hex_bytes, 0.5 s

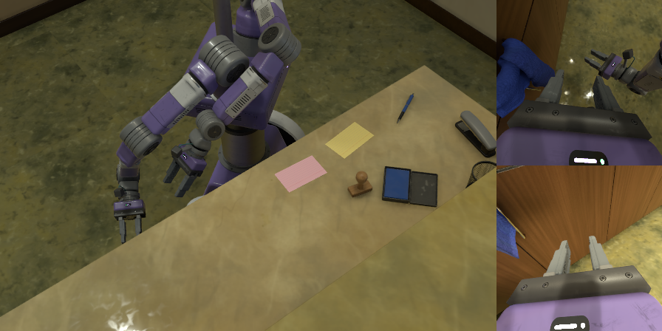R -461 1692 1100, 10 31 -95, -99 0 -10, 37. L -298 1490 1152, -54 75 -39, -58 0 81, 56. Camera 2199, -4 77 63, 100 5 0

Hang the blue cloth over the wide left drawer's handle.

8008008008008008009A1A0582265D80080080066F
